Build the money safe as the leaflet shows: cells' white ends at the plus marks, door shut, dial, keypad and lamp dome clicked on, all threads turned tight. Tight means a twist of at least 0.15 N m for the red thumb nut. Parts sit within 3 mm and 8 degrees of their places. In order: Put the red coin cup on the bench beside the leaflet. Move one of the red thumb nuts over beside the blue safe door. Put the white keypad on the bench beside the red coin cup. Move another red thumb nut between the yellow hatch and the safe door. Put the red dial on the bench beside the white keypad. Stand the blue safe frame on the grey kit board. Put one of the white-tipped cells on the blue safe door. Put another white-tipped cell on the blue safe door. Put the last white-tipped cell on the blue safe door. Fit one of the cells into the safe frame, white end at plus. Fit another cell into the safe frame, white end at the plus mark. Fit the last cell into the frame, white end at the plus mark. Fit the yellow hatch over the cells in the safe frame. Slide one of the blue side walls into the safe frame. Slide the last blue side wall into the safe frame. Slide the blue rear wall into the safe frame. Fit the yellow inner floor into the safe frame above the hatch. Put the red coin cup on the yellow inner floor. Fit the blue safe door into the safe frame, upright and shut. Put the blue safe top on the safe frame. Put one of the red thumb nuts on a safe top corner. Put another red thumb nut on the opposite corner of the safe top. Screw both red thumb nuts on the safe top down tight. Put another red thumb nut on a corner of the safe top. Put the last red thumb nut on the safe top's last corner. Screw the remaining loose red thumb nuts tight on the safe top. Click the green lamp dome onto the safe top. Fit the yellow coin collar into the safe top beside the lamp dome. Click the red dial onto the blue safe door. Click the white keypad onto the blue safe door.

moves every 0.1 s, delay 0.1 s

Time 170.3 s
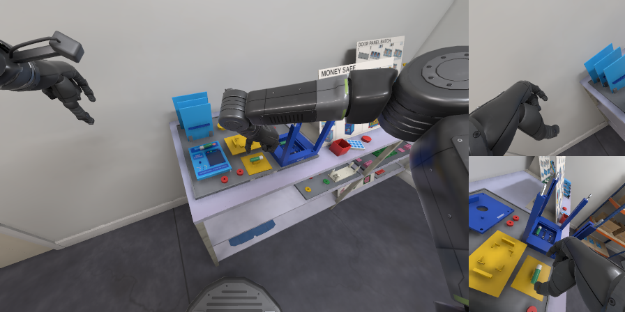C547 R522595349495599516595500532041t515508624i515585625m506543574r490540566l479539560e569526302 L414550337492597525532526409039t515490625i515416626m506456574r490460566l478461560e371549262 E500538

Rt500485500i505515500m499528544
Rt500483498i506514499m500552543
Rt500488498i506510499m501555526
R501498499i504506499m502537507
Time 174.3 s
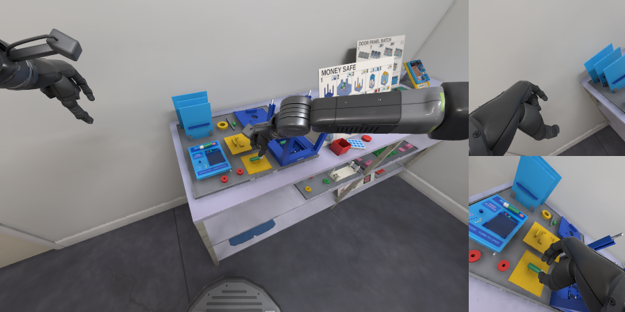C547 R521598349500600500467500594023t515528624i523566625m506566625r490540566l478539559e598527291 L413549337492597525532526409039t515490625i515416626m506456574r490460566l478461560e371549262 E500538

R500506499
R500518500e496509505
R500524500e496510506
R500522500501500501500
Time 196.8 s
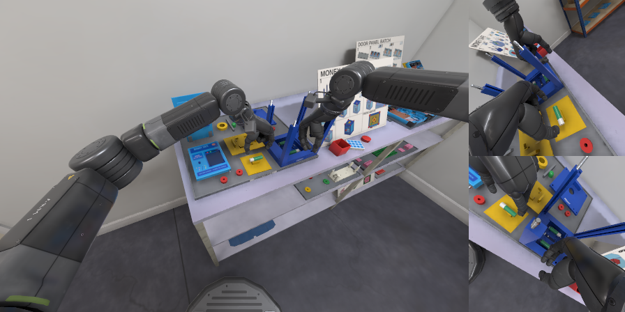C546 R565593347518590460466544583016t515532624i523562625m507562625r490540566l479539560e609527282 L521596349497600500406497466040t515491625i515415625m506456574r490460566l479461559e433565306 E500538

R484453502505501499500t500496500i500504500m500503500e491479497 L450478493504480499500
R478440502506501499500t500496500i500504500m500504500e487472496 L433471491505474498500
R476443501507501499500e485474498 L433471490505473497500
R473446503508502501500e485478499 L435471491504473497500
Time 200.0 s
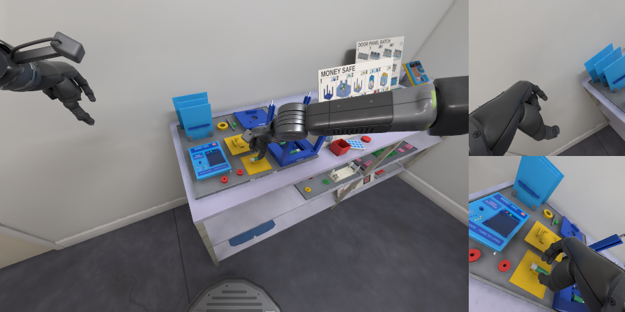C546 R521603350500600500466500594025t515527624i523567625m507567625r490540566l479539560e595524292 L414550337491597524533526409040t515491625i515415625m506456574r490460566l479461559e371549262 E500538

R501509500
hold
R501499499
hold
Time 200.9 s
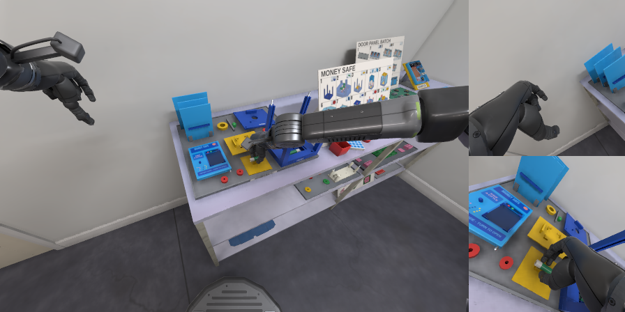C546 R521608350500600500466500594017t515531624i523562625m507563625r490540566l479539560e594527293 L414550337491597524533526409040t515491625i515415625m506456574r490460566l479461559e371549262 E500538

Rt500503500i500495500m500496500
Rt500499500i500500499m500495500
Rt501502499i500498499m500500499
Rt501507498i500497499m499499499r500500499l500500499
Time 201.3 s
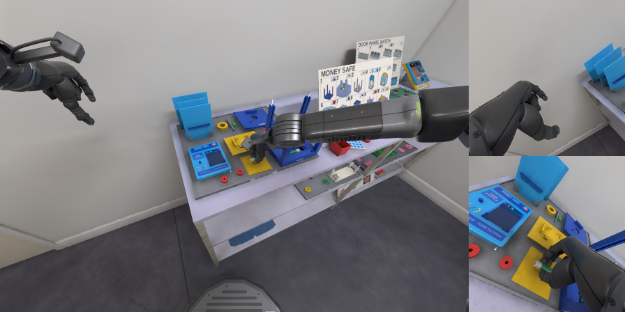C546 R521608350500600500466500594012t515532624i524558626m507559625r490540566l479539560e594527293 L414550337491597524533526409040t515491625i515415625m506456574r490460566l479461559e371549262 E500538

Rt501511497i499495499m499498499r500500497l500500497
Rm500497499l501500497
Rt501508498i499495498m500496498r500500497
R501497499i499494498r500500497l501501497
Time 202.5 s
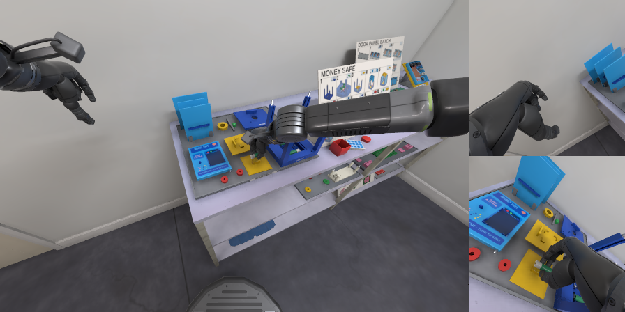C546 R521603350500600500466500594010t515533624i524557625m507559625r490541558l479540552e594524292 L414550337491597524533526409040t515491625i515415625m506456574r490460566l479461559e371549262 E500538

Rr500502499l500501499
hold
R502500497501500500500
R508502488510495501500
R513504478519490503500e541527485
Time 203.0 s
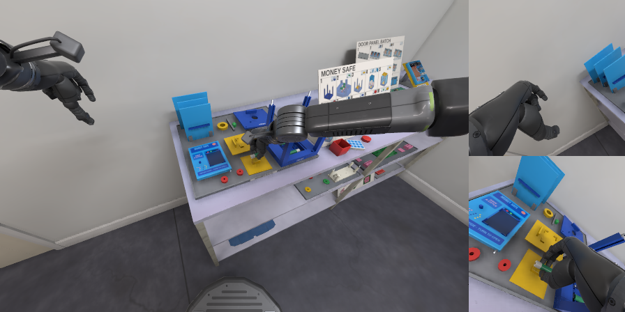C547 R521603349500600502466499594010t515533624i524557625m507559625r490543556l478542551e594524292 L414550337491597524533526409040t515491625i515415625m506456574r490460566l479461559e371549262 E500538

R517505470526487505500e554545476 Le500497499
R518505468529486506500
R518504470529487506500
R519506472526489505500
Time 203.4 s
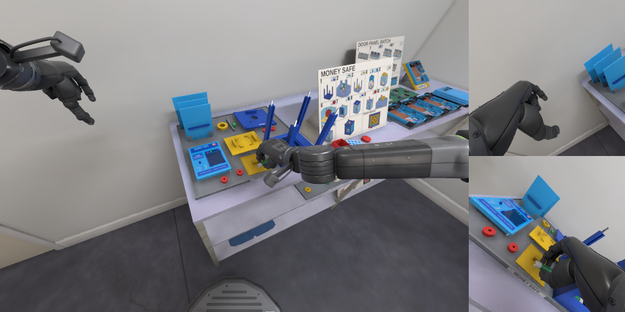C546 R527605340491593535452466581010t515533624i523557625m507559625r490543556l478542551e612538284 L414550337491597524533526409040t515491625i515415625m506456574r490460566l479461559e371549262 E500538

R521506478523492505500
R524506483519496504500
R527505489513501504500
R530504495508506504500e516513470
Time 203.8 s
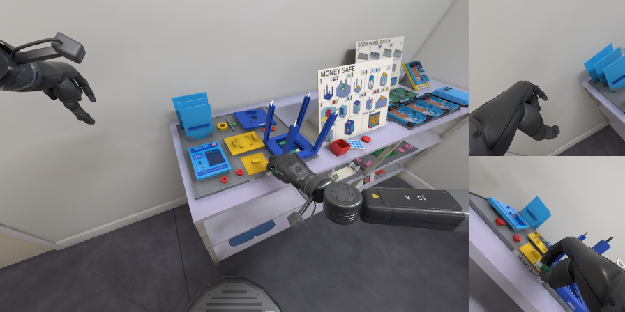C546 R535607333482579559448442563010t515533624i523557625m507559625r490543556l478542551e626555268 L414550337491597524533526409040t515491625i515415625m506456574r490460566l479461559e371549262 E500538

R533503502503511504500e511504478
R535503508498515504500e508500484
R535500512494516504500e505494489
R533497513491515503500e503491492
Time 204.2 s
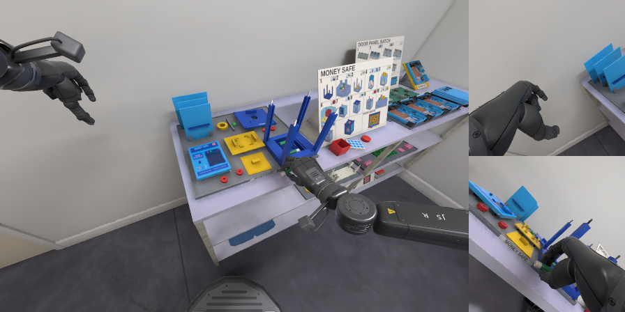C546 R548608335488577563462438568010t515533624i523557625m507559625r490543556l478542551e631558258 L414550337491597524533526409040t515491625i515415625m506456574r490460566l479461559e371549262 E500538

R530491514487513501500
R527486515483510500500
R522481516480505499500
R516479515479500498500
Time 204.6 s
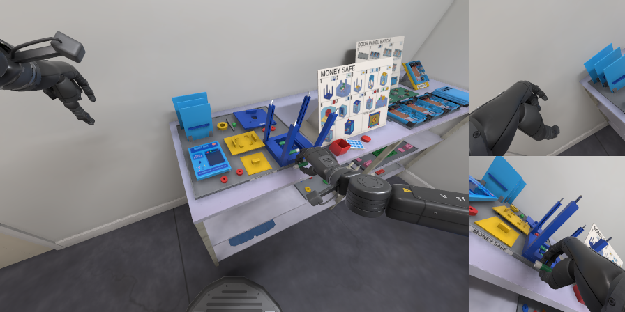C546 R560605340495587549475452584010t515533624i523557625m507559625r490543556l478542551e632553255 L414550337491597524533526409040t515491625i515415625m506456574r490460566l479461559e371549262 E500538

R512477514478498498500
R509477513479497498500
R507480510482497499500
R504486506488498499500
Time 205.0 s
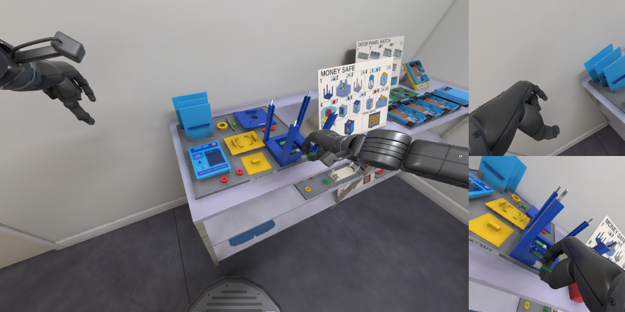C546 R565597345497597522472478593010t515533624i523557625m507559625r490543556l478542551e631542258 L414550337491597524533526409040t515491625i515415625m506456574r490460566l479461559e371548262 E500538

R502492502493499500500
Re497494503
hold
hold
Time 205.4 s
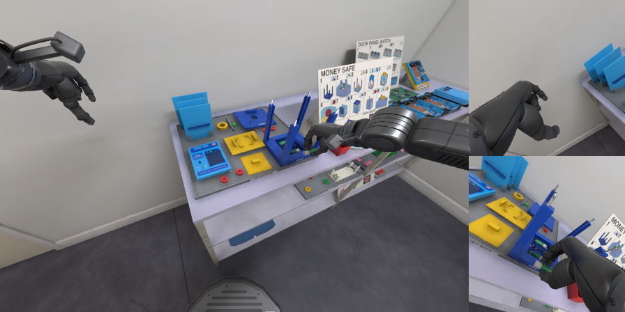C546 R565595346497599513470486594010t515533624i523557625m507559625r490543556l478542551e629537260 L414550337491597524533526409040t515491625i515415625m506456574r490460566l479461559e371548262 E500538

hold
hold
R495503513500500499500
R489506526500499498500
R485509535501499498500
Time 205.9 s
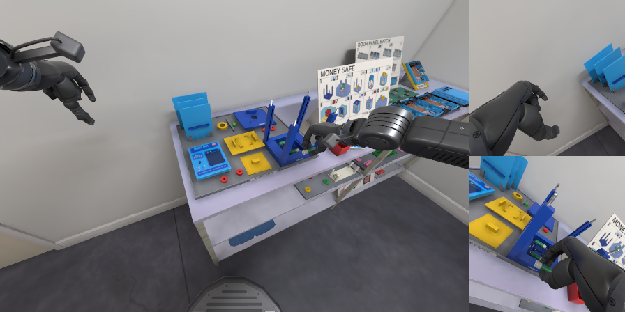C546 R564596349497599513470486594010t515533624i523557625m507559625r490543556l478542551e628537262 L413549337491597525533526409040t515491625i515415625m506456574r490460566l479461559e370549262 E500538

R485509535e477495533
R487510533502500498500
R489511529502500497500
R492516522502499496500
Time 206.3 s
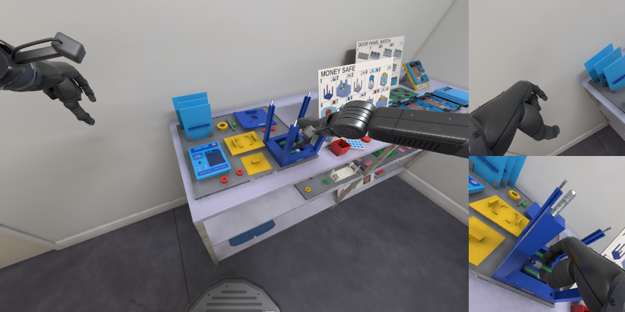C546 R559600362500599514469486594010t515533624i523557625m507559625r490543556l478542551e619535275 L414550337491597524533526409040t515491625i515415625m506456574r490460566l479461559e371549262 E500538

R494519515503499495500
R497518508503500496500
R498514504
R500509501501500499500
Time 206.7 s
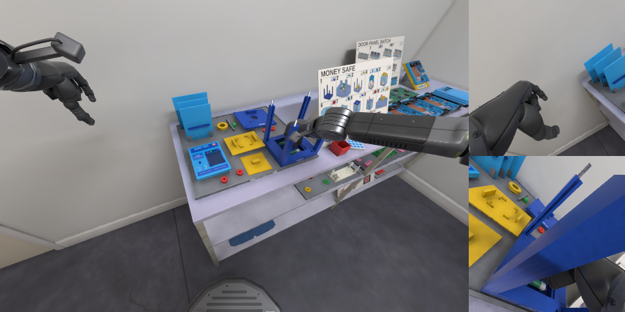C546 R557607368505598517467486593010t515533624i523557625m507559625r490543556l478542551e614538282 L414550337491597524533526409040t515491625i515415625m506456574r490460566l479461559e371549262 E500538

R500505500
R500503499
hold
R498499498
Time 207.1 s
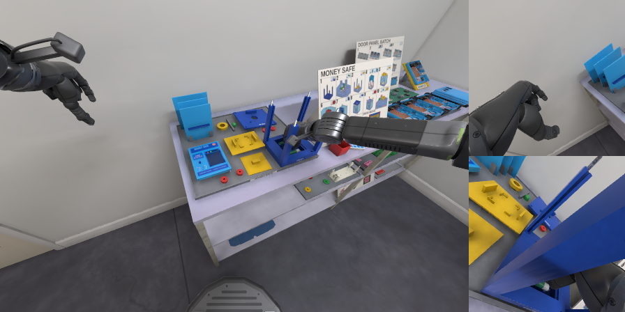C546 R557610369506598517467485593010t515533624i523557625m507559625r490543556l478542551e613539283 L414550337491597524533526409040t515491625i515415625m506456574r490460566l479461559e371549262 E500538

R497499497
R498500498498500503500
R500501499497500507500e501499499
R501501500497500509500
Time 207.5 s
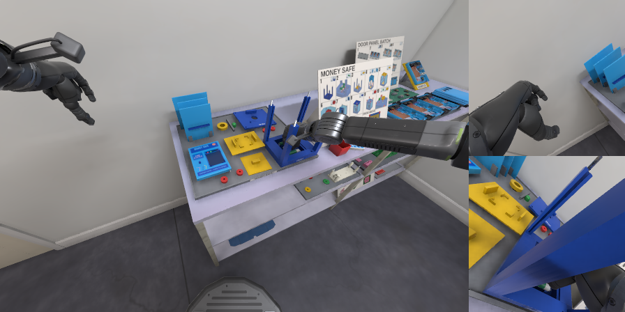C546 R556610368504599516467486594010t514533624i523557625m507559625r490543556l478542551e613540283 L414550337491597524533526409040t515491625i515415625m506456574r490460566l479461559e371549262 E500538

R502500500497500508500
hold
hold
R501499499
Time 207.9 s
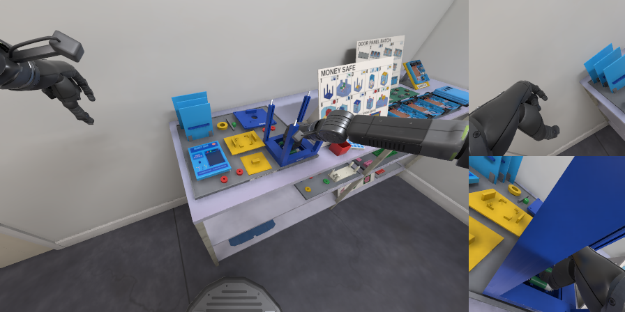C547 R556610368495599513469487594010t514533624i523557625m507559625r490543556l478542551e614539282 L414549337491597524533526409040t515491625i515415625m506456574r490460566l479461559e371548262 E500538

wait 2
Rt501504499i500497499m500499500
Rt499500500i500499500m500499500
Rt500499500i500501500m500501500
Rt500498500i500502500m500502500
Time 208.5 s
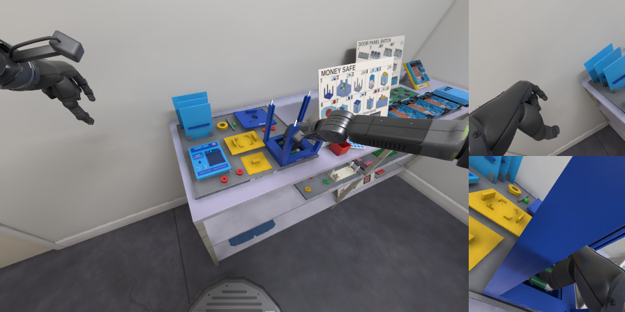C547 R557610368495599513469486594012t514532624i524558626m507560625r490543556l478542551e614539282 L414549337491597524533526409040t515491625i515415625m506456574r490460566l479461559e371548262 E500538

hold
hold
hold
hold
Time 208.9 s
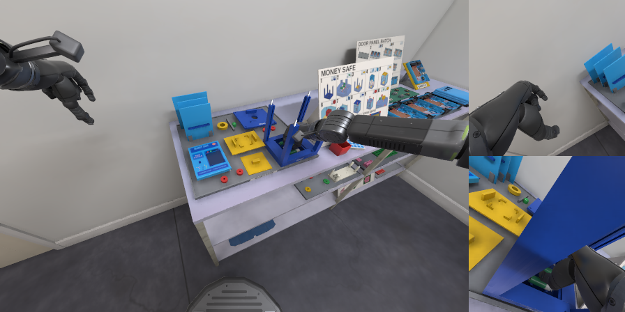C547 R557610368495599513469487594014t514532624i524560625m507561625r490543556l478542551e614539282 L414549337491597524533526409040t515491625i515415625m506456574r490460566l479461559e371548262 E500538

R501492497500498500500
R502480494501495499500
R505470487501494498500i500501500r500499501l500500501
R509466477t500501500i500502500r500498504l500499504e516486478
R513470466500498499500r500499503l501497504e521489469
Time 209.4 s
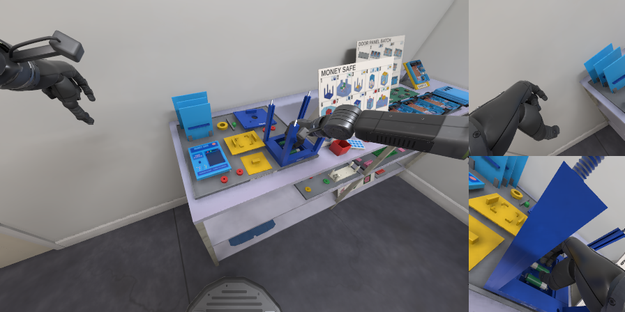C547 R558603365496599513463486592015t514531624i524560625m507561625r490543556l478542551e618535276 L414549337491597524533526409040t515491625i515415625m506456574r490460566l479461559e371548261 E500538

R516476459r500498506l500499504e525494463
R517484459t501500500r500499504l500500502e525501462
R514487466m500501500r500500504l500500502e520505468
R509491476r500500503e515509477
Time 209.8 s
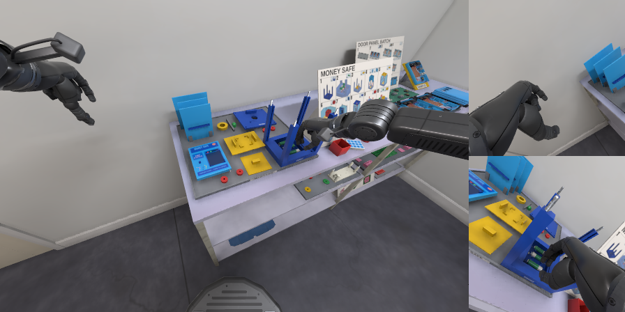C546 R564594351497599514462486591015t515532624i524562625m507561625r490540562l478540556e627535263 L414549337491597524533526409040t515491625i515415625m506456574r490460566l479461559e371549262 E500538

R505494486l501500502e509509487
R503497493r500500502e505506493
Rr500500501l500500502
hold
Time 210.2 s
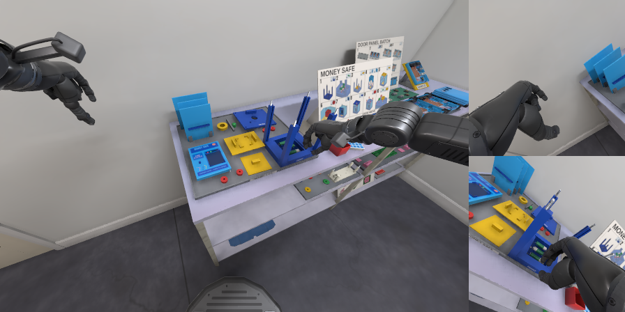C546 R566593346497599513462486592015t515532624i524562625m507562625r490540565l479540558e629538260 L414550338491597524533526409040t515491625i515415625m506456574r490460566l479461559e371549262 E500538

Rl500500501
Rl501500501
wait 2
Rt500498501i500503501m500499499
Rt499490502i499513502m499492494
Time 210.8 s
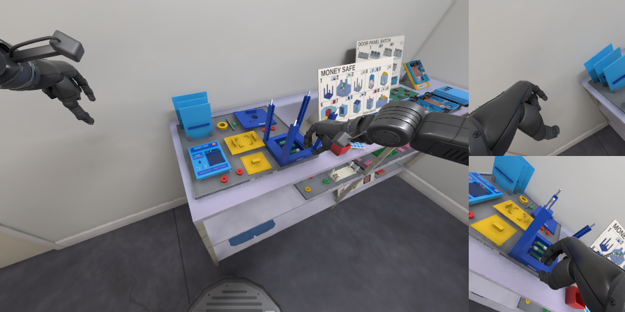C547 R566593346497599513462487592015t515532624i524562625m507562625r490540566l479539560e629537259 L414549337491597524533526409040t515491625i515415625m506456574r490460566l479461559e371548262 E500538

Rt499475502i498529502m498482476
Rt500464500i495536499m499481459
Rt501467497i493530496m500491461
Rt501479496m501499478
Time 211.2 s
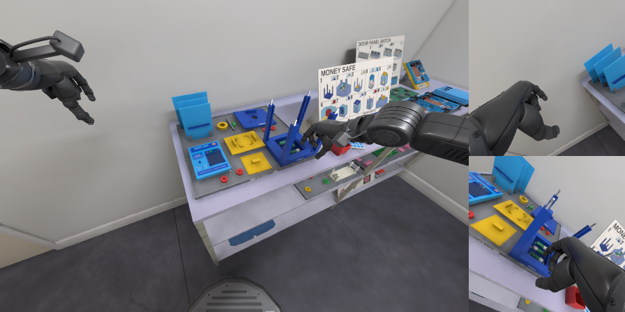C547 R566593346497599513462487592044t514508627i522590628m505544600r490540566l479539560e629537259 L414549337491597524533526409040t515491625i515415625m506456574r490460566l479461559e371548262 E500538

Ri496506498m501500492
Rm501501495
hold
R500489497m500501498
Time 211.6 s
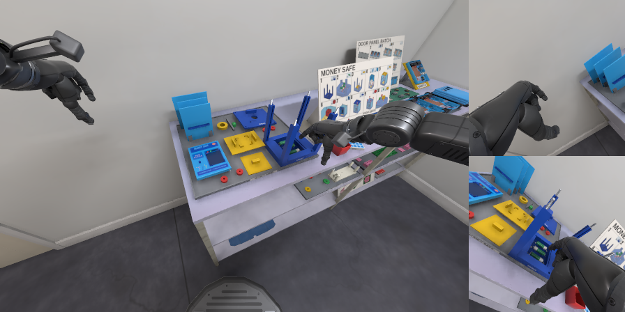C547 R566593346497599513462487592071t515488623i516605624m506542577r490540566l479539560e629537259 L414549337491597524533526409040t515491625i515415625m506456574r490460566l479461559e371548262 E500538

R500472494500501500500
R497461487500504500500t500502501i500498501
R492462478500509500500
R485471471499515499500t500505502i500495502
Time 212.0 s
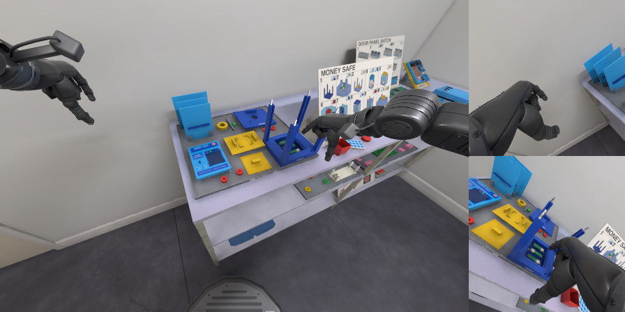C547 R565584344497599513464486592072t515488623i515606624m506544574r490540566l479539560e629536257 L414549337491597524533526409040t515491625i515415625m506456574r490460566l479461559e371548262 E500538

R479478469498520499500
R475484473498524499500i500496501e484472516
R473490479498526499500t500502500e476466525
R472494485498528499500t500506501i500495501m500500498r500500499l500500499e467463533
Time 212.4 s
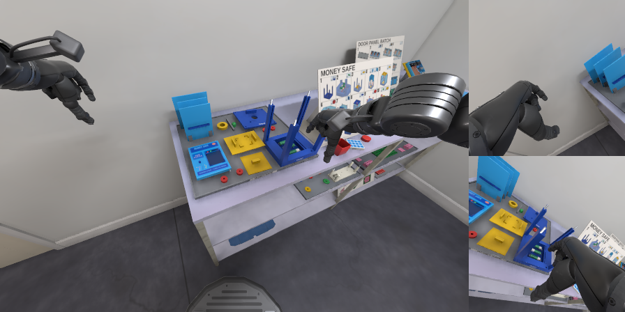C546 R558575333501599512487488598065t515492624i515600625m506544574r490540566l479539560e627529259 L414549337491597524533526409040t515491625i515415625m506456574r490460566l479461559e371548262 E500538

R470497490498529499500t500501500i500499500m500500499r500500501l500499500e456463540
R469498495498530498500t500504500i500496500m500500501
R467499498497531498500m500500501r500500501
R467500503497532499500t500509500i500492500
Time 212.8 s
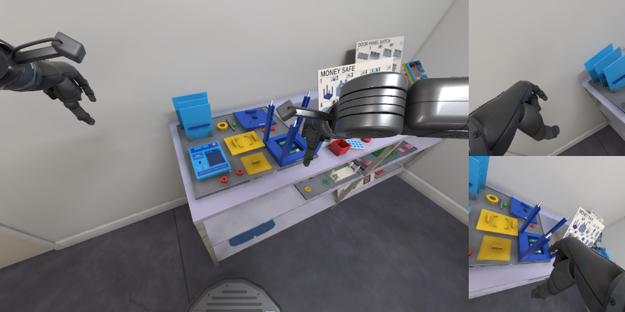C546 R546574329507599508530491595058t515497625i515595626m506543574r490540566l479539560e606513277 L414550337491597524533526409040t515491625i515415625m506456574r490460566l479461559e371549262 E500538

R468500507498532499500t500503500i500497500e435483535
R470501512498531499500t500507500i500497500e437491531
R472505515498529499500t500503499i500498499e441498527
R475511518499526499500t500508499i500492499
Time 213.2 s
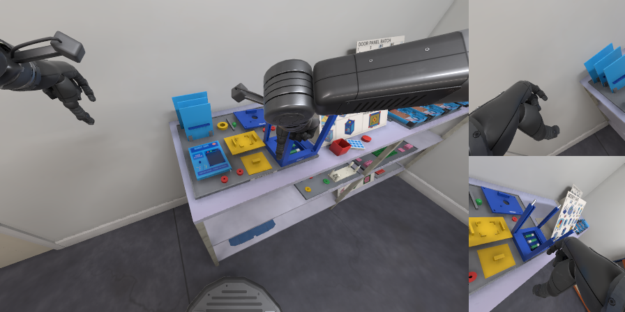C547 R535574331510599502563492577050t515503625i515591626m506544574r490540566l479539560e588508287 L414550337491597524533526409040t515491625i515415625m506456574r490460566l479461559e371548262 E500538

R480518519499521499500t500502500i500498500r500500499
R484524520499518500500t500509500i500491500m500500497r500500497l500501498
R487530521499515500500t500504500i500495500m501500500r499500500l500501500
R488533522500512500500m500500501r500500501
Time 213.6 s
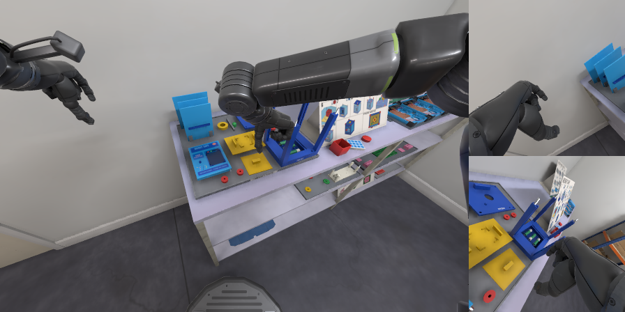C547 R526581339511599496584493554040t515509624i515585626m506544574r490540565l479539559e570513296 L414549337491597524533526409040t515491625i515415625m506456574r490460566l479461559e371548262 E500538

R489535522500511500500t500503500i500495500l500500501
R491534520500509500500e473525513
R494530514500507500500t500504500e479523509
R497522508t500499500i499500500e486516506
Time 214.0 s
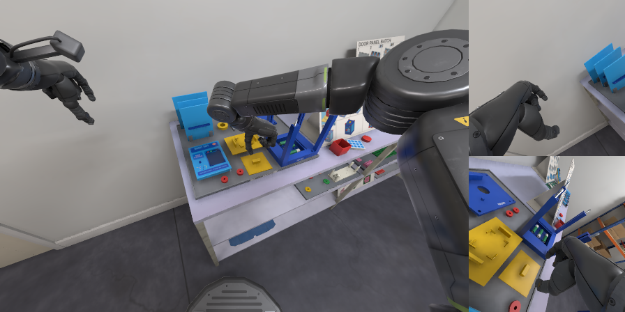C547 R522594347510599493591493540031t515515624i515577625m506544574r490540566l478539559e558524302 L414549337491597524533526409040t515491625i515415625m506456574r490460566l479461559e371548262 E500538

R500513502t500504500i500495500m500500499r500500499
R501506500t500501500i500499500m500500499r499500500
Rt500503500i500497500r500500499
R501499499i500502500m500500501r500500501
